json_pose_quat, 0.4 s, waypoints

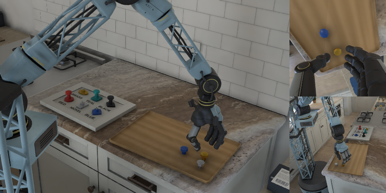R 489 -576 998, 5 -5 -100, 72 -70 7, 44, tips 0 -35 176, 30 33 178, 0 33 178, -30 33 178. Camera -864 -718 1913, 85 24 -47, 29 -96 2
{"arm": {"position": [0.489, -0.576, 0.998], "rotation": [0.032, 0.921, 0.389, 0.014], "gripper": 0.044, "thumb": [0.000, -0.035, 0.176], "index": [0.030, 0.033, 0.178], "middle": [0.000, 0.033, 0.178], "ring": [-0.030, 0.033, 0.178]}}

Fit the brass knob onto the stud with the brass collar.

{"arm": {"position": [0.488, -0.579, 0.982], "rotation": [0.034, 0.920, 0.390, 0.014]}}
